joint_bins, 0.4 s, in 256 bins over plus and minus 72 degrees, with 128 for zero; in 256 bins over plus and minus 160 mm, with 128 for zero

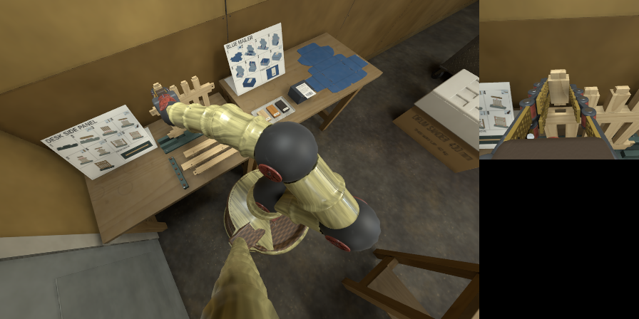R joints -14 -46 94 72 -104 20 113, 683 73 406, 91 -11 -41, -11 -99 1, 33. Torso joints 187. Base. Camera 19 155 954, 30 -25 -92, -63 -77 0

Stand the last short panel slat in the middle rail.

128 128 131 127 124 128 133 47 129 128 128 128
